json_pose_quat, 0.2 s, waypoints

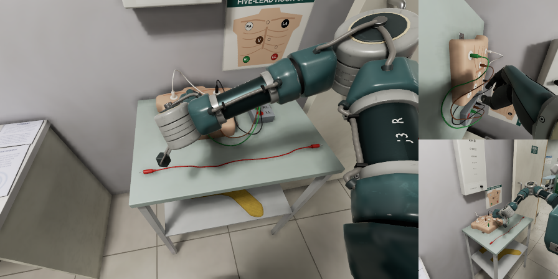R 552 -75 131, 39 -68 -62, 87 50 0, 8, tips 15 30 125, 16 63 125, 6 44 74, -10 40 66, -22 39 60. Base. Head -10 50. Camera 129 -16 529, 63 -11 -77, -17 -99 0
{"arm": {"position": [0.552, -0.075, 0.131], "rotation": [0.377, 0.449, 0.780, -0.219], "gripper": 0.008, "thumb": [0.015, 0.030, 0.125], "index": [0.016, 0.063, 0.125], "middle": [0.006, 0.044, 0.074], "ring": [-0.010, 0.040, 0.066], "little": [-0.022, 0.039, 0.060]}, "base": [0.000, 0.000, 0.000], "head": [-0.173, 0.872]}

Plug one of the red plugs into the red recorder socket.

{"arm": {"position": [0.525, -0.189, 0.118], "rotation": [0.359, 0.491, 0.758, -0.236], "thumb": [0.016, 0.030, 0.125], "index": [0.015, 0.063, 0.125], "ring": [-0.010, 0.041, 0.065], "little": [-0.021, 0.040, 0.060]}, "base": [0.000, -0.001, 0.000]}
